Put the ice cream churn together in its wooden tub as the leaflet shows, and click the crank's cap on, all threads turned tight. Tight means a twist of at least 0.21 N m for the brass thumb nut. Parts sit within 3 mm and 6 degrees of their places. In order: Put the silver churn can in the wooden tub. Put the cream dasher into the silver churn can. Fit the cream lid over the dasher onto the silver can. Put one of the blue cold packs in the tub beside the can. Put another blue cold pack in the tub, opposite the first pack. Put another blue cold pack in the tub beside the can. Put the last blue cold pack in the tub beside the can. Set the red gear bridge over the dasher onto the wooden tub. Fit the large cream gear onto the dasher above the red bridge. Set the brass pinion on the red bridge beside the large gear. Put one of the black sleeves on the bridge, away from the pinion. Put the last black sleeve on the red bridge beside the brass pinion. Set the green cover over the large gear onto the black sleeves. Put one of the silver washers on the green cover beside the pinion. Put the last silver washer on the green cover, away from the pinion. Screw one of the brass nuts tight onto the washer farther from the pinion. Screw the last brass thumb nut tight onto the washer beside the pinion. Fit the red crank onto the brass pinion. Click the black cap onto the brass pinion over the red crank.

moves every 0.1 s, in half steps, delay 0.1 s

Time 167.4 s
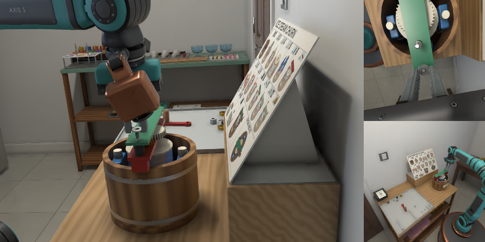C518 R475561426501599511600499497020

R498532501
hold
hold
hold
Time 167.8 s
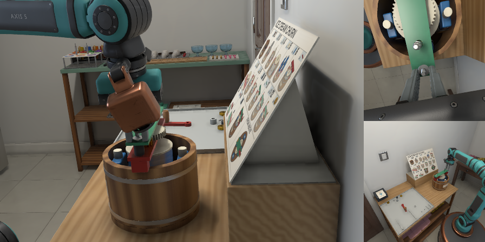C518 R475566426501599511600499497020

hold
R499498503500500500515
R499496503
hold
hold
